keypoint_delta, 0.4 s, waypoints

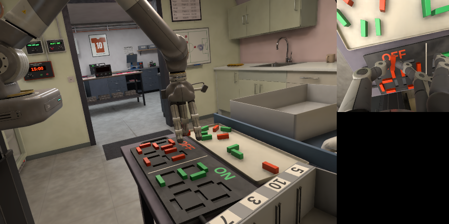R 27 259 755, 1 100 -3, 10 -3 -99, 10, tips 0 -17 176, 30 110 168, 0 16 178, -30 113 167. Camera 337, -3 24 97, 99 11 0

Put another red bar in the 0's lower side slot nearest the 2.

R415502447497501489503501510t500503499i500499500m500495498r500502498
